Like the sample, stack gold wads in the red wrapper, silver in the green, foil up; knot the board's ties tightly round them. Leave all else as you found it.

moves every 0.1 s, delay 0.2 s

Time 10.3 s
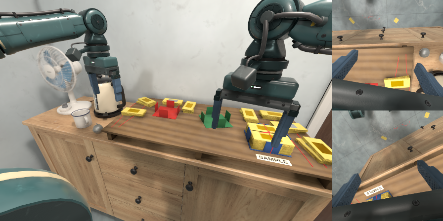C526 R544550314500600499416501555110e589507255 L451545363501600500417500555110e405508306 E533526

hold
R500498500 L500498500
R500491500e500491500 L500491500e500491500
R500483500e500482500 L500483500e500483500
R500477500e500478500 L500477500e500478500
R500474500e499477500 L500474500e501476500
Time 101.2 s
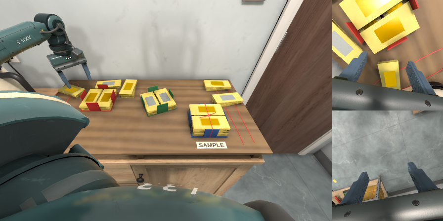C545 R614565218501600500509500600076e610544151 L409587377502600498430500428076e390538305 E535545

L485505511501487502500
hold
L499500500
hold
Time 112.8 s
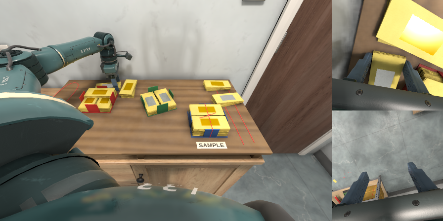C545 R614565218501600500509500600076e610544150 L440605398501600500515500401060e411546328 E535545

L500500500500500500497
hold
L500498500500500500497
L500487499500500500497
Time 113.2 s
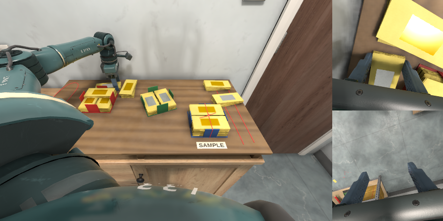C545 R614565218501600500509500600076e610544150 L440605398501600500515500401056e411546328 E535545

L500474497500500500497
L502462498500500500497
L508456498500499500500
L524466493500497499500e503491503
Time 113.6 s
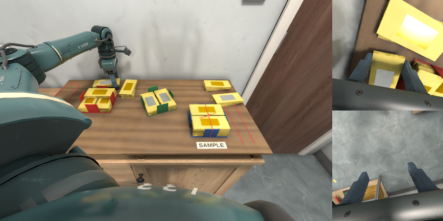C545 R614565218501600500509500600076e610544150 L440598397501600500515500401055e410545328 E535545

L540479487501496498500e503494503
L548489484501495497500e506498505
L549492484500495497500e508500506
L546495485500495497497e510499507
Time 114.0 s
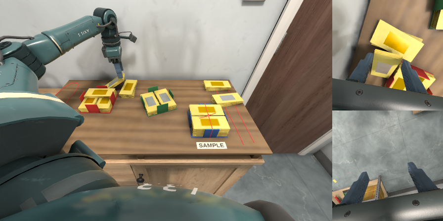C545 R614565218501600500509500600076e610544150 L449585394503600501518501402055e411541329 E535545

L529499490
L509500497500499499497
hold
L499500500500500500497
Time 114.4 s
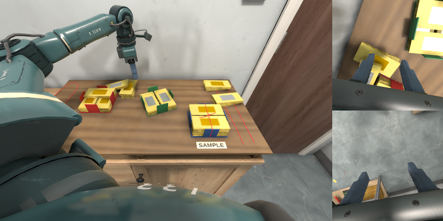C545 R614565218501600500509500600076e610544150 L467583388506600502525500403047e414541331 E535545

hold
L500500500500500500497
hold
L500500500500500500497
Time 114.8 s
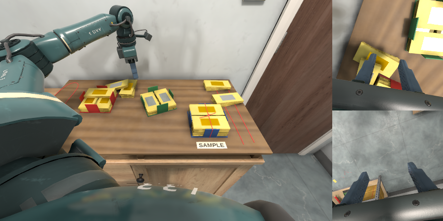C545 R614565218501600500509500600076e610544150 L467583388506600502525500403041e415541331 E535545

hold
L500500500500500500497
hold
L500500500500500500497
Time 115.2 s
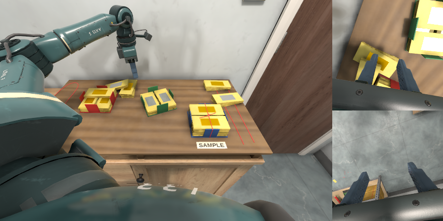C545 R614565218501600500509500600076e610544150 L467583388506600502525500403035e415541331 E535545

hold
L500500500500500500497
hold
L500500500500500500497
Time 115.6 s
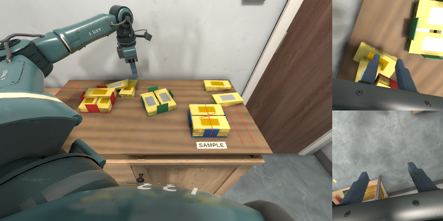C545 R614565218501600500509500600076e610544150 L467583388506600502525500403029e415541331 E535545

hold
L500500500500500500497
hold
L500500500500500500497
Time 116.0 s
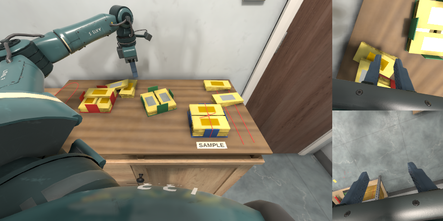C545 R614565218501600500509500600076e610544150 L467583388507600502525500403026e415541331 E535545

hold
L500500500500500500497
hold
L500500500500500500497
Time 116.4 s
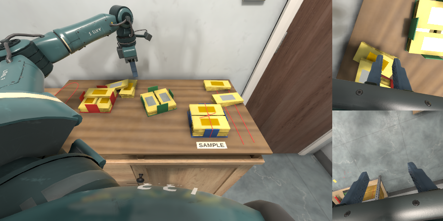C545 R614565218501600500509500600076e610544150 L467583388507600502525500403020e415541331 E535545

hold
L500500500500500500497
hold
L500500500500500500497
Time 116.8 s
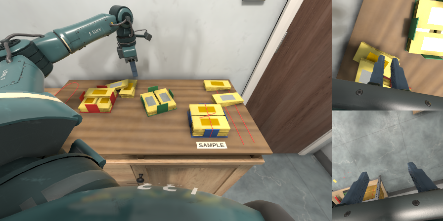C545 R614565218501600500509500600076e610544150 L467583388507600502525500403011e415541331 E535545

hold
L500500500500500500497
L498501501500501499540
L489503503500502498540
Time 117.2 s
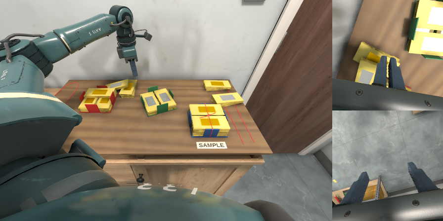C545 R614565218501600500509500600076e610544150 L467583388507600502525500403001e415541331 E535545

L479506506500504496540
L469510508499507494540
L464511509499508493540
L468509509500507493540
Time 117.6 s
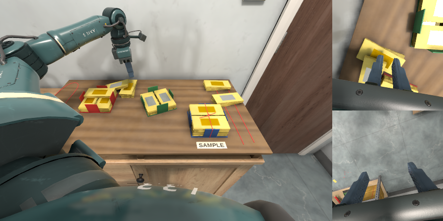C545 R614565218501600500509500600076e610544150 L461585390511599501520499402023e412541330 E535545

L477507507500505495540
L488504503500503498500
hold
L500499500500500500500
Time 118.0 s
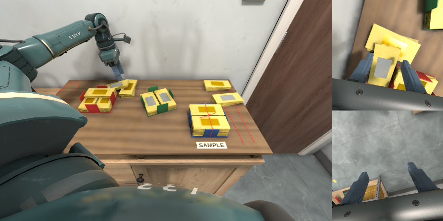C545 R615565218501600500509500600076e610544150 L449588393519598499511497401054e407542326 E535545

hold
hold
L504511500501500498497
L508522501501500496500
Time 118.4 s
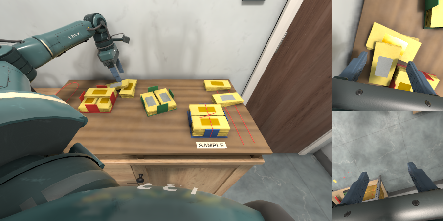C545 R614565218501600500509500600076e610544150 L448588393520598499511497401076e407542325 E535545

L507524500
L505520500
L503512500
L501505500
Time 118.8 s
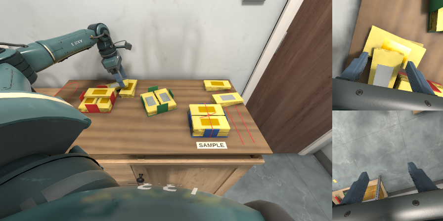C545 R614565217501600500509500600076e610544150 L451596393523597500510497401073e406543325 E535545

L500501500
hold
L500500500500500500497
hold
hold
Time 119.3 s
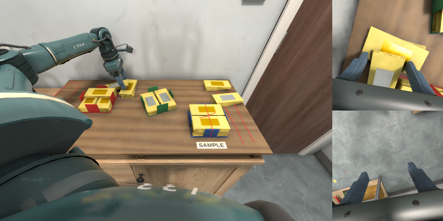C545 R614565218501600500509500600076e610544150 L452599393523597500510497401073e407544325 E535545

L500500500500500500497
hold
L500500500500500500497
hold
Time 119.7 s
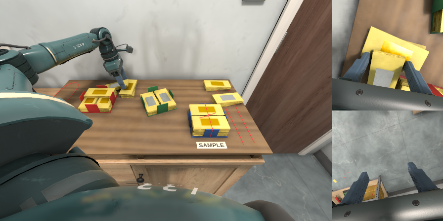C545 R614565218501600500509500600076e610544150 L452599393523597500510498401067e407544325 E535545

L500500500500500500497
hold
L500500500500500500497
hold
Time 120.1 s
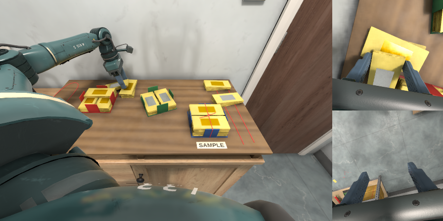C545 R614565218501600500509500600076e610544150 L452599393523597500510498401061e407544325 E535545

L500500500500500500497
hold
L500500500500500500497
hold
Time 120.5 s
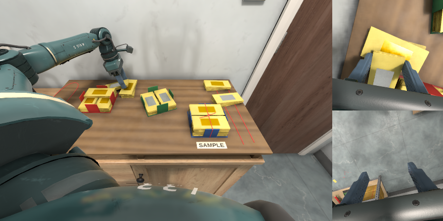C545 R614565218501600500509500600076e610544150 L452599393523597500510498401056e407544325 E535545

L500500500500500500497
L500500500500500500497
L500500500500500500497
L500496500500500500497
L500489501
L500484503500500500497
L500482503
L503481501
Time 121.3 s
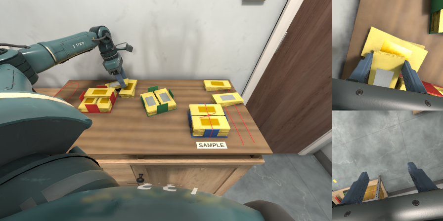C545 R614565218501600500509500600076e610544150 L452597393523597500510498401055e407544325 E535545

L508480498500499500500
L520482493500497501500
L534486488501495502500
L544490485501493503500
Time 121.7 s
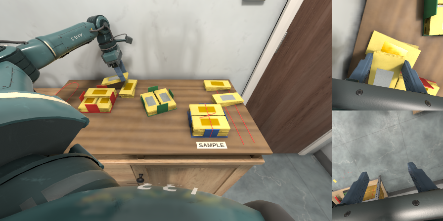C545 R614565218501600500509500600076e610544150 L452589394523597500511497401055e408543326 E535545

L546493484500492503500
L547496483500493503500e516498512
L547500483500493502500e519498513
L546503483500492502500e521499513
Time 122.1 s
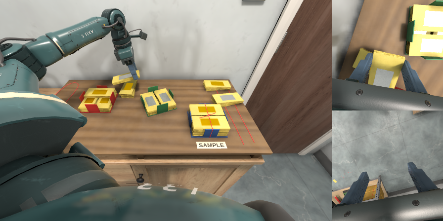C545 R614565218501600500509500600076e610544150 L468584389520598503519499402055e412542329 E535545

L546506483500492502500
L541506485500494502500
L533507488499495502500
L520505492500496501500
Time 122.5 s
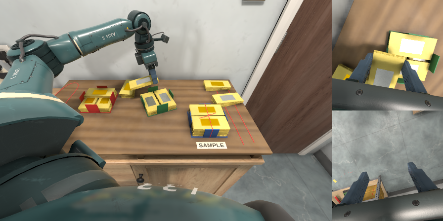C545 R614565218501600500509500600076e610544150 L488584381516599505530500405055e421542335 E535545

L509502497
hold
hold
L499500500
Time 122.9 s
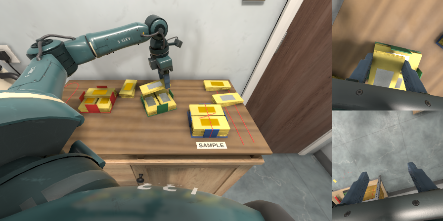C545 R614565218501600500509500600076e610544150 L500587376513599506537500407055e428543338 E535545

L499503500
L500510499499501500500
L500513500
L498511501
